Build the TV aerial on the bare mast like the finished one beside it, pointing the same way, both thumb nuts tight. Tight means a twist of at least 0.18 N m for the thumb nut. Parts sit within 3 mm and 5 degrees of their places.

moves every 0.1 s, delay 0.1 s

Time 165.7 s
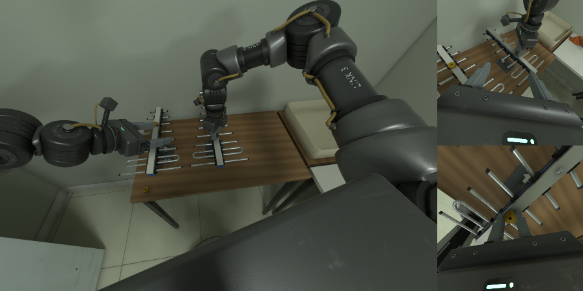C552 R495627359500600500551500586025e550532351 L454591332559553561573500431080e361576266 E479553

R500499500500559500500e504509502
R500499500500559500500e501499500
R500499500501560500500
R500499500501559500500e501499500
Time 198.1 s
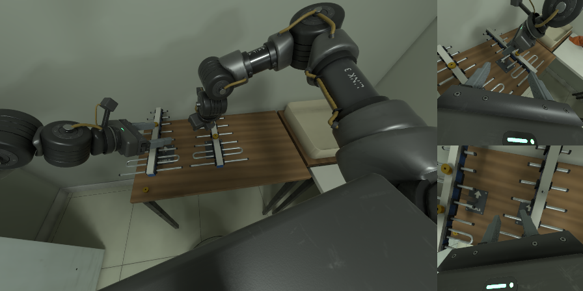C552 R478619366471586542582500557042e551533351 L454591332558553561573500431080e361576266 E479553

R487508510517499512500
R487507507517499512500
R486507501517499512500
R485506496516499512500
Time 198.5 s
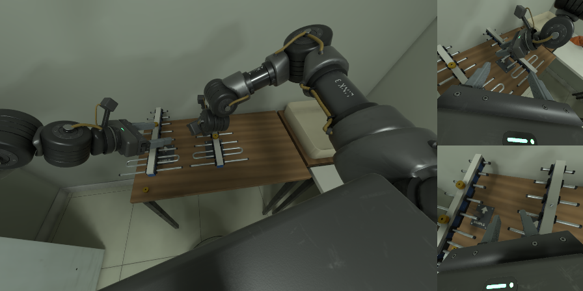C552 R473622370458568560582500558042e553544352 L454591332558553561573500431080e361576266 E479553

R484504487515499511500e491517500
R484502479514499510500e464491496
R483499468513498510500e439475491
R481495458512499509500e431484486
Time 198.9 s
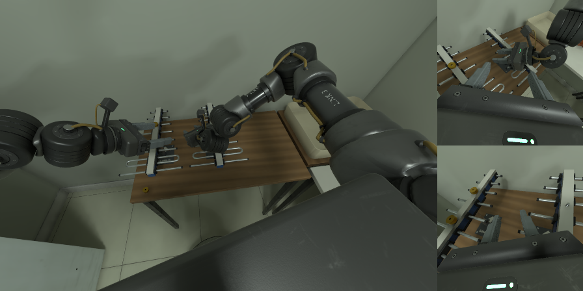C552 R466625365448548571581500559042e548550352 L454591332558553561573500431080e361577265 E479553

R479494450510499507500e448514487
R479495446507499506500e470540491
R481497447505499505500e482549490
R482498448504499503500
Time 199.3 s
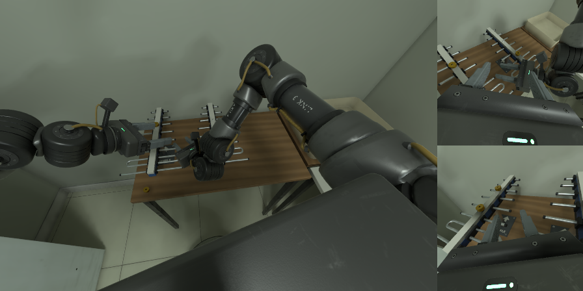C552 R459623346443532576580499560042e528554348 L454591332559553561573500431080e362577266 E480553

R479500448503499502500
R476504446
R474510449500499500500
R472518454498499499500
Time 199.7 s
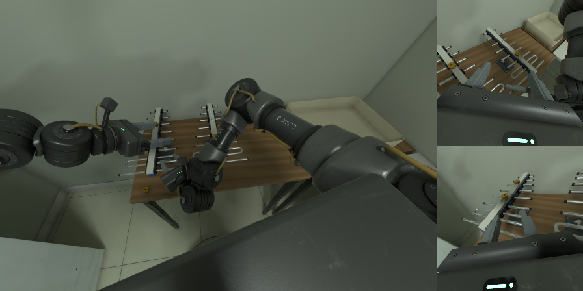C552 R450623325441527576579500561042e517572341 L454591332558553561573500431080e361576266 E479553

R471528463496499497500
R470538471493500495500
R469544483491500493500
R467548493491499493500
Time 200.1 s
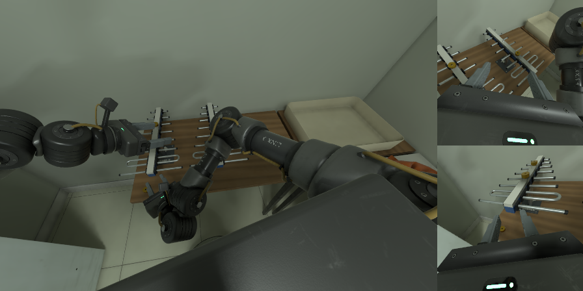C552 R438634309442533575579500561042e507586329 L454591332558553561573500431080e361576266 E479553

R469546503492499495500
R471542509494499496500
R476533512
R481524512498500499500
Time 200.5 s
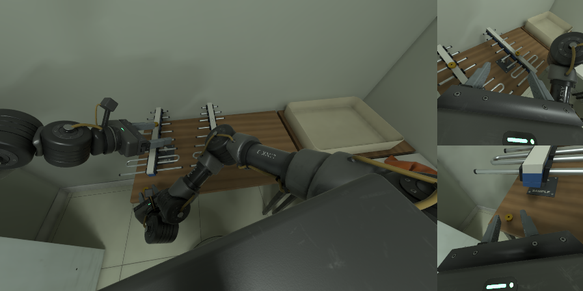C552 R426652309445545571579500561042e503595321 L454591332558553561573500431080e362576266 E479553

R488514509
hold
R499501501
hold
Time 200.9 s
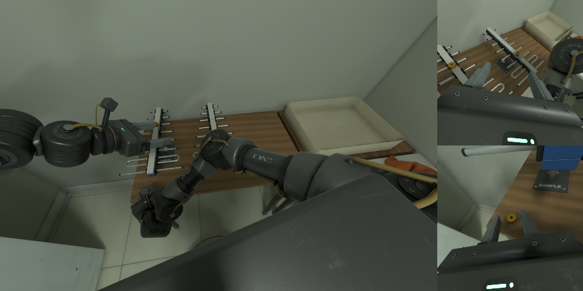C552 R420659312446547570579500561042e500595318 L454591332559553561573500431080e362576266 E479553

hold
R497507503500499500500
R494514507
R493517508e497504494
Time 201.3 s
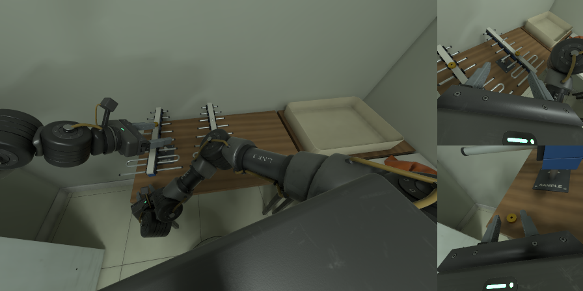C552 R420660313446547570579500562042e500595318 L454591332559553561573500431080e361576266 E479553

R494515508e498505494
R495512506
R497507504
R499504501
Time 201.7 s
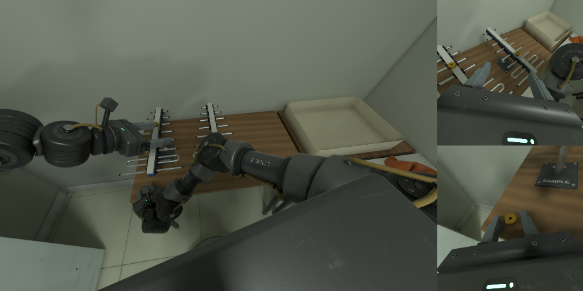C552 R417666316445547570579500562042e498596316 L454591332559553561573500431080e361576266 E479553

R500501501
hold
R500500500500500500460
R500500500500500500460
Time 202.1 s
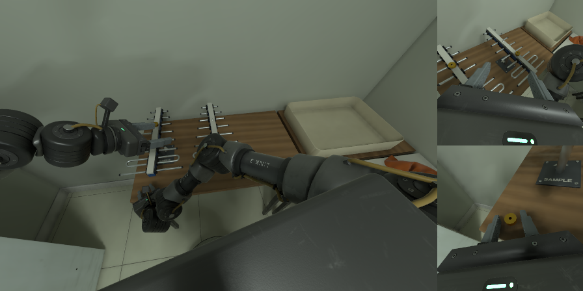C552 R416667316445547569579500562042e498596315 L454591332559553561573500431080e362577266 E479553

R500500500500500500460
R500500500500500500471
hold
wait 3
R505490491
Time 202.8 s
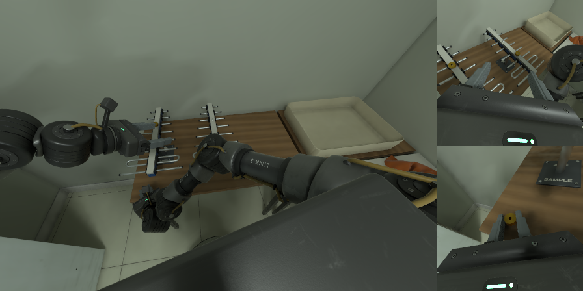C552 R416667316445547569579500562024e498596315 L454591332559553561573500431080e361577266 E479553

R510478483
R520467480
R528462482
R534459488500500500500
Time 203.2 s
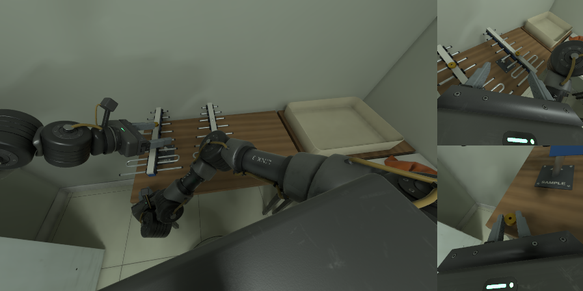C552 R420659311445547569578500562024e501595318 L454591332559553561573500431080e362577266 E479553

R536458495
R538458502
R538459508
R536461517e537495524
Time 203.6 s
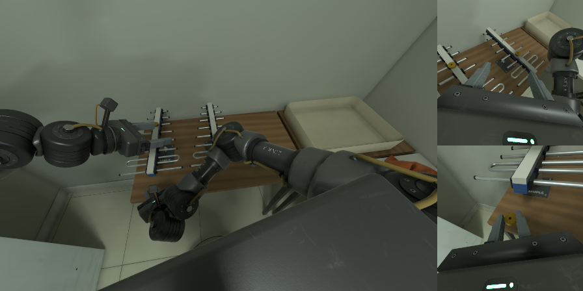C552 R435643308445548569578501562024e512595327 L454591332559553561573500431080e361577266 E479553

R534462525e541493524
R532465532e545491524
R529469537500500499500e549489523
R526474543e552487521
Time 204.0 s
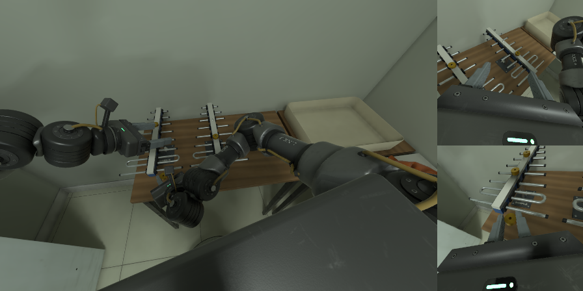C552 R448628316445547569578500562024e529593337 L454591332559553561573500431080e362577266 E479553

R524478546500498500500e557487518
R521484548500494501500
R517488546500490501500e570506500
R513493538501489501500e565535479
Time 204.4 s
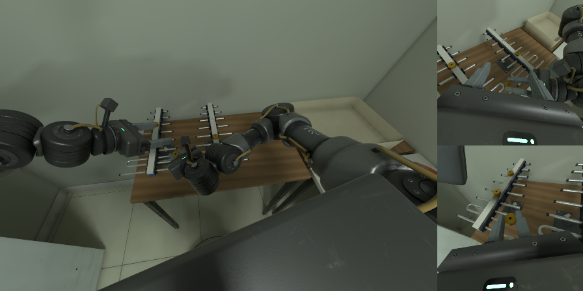C552 R458619334443548567576500565024e552589344 L454591332559553561573500431080e362577266 E479553

R511498528501491500500e546542472
R509497524501493500500e527519485
R507497523500493500500e522499496
R510504526499491500500
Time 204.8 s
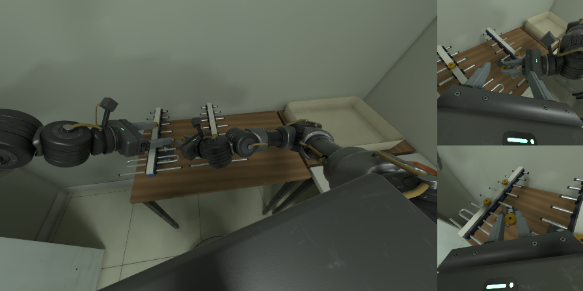C552 R463617348434547559567500574024e571601336 L454591332558553561573500431080e361577266 E479553

R515504536500487500500
R522503544500484500500
R527501545500484500500
R529499545500486500500
